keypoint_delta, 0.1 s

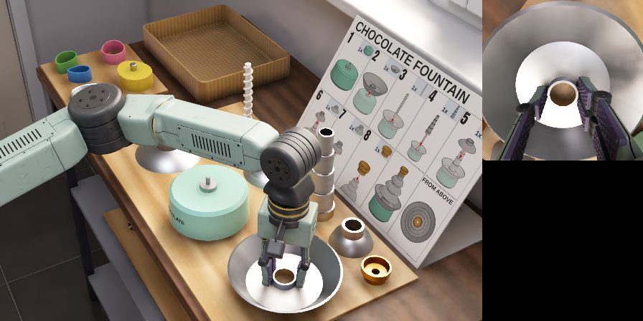R 72 874 806, 0 100 0, -95 0 31, 41. Base. Camera 1767, 0 62 79, 100 0 0

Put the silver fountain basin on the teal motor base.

R500496501490499502508499496
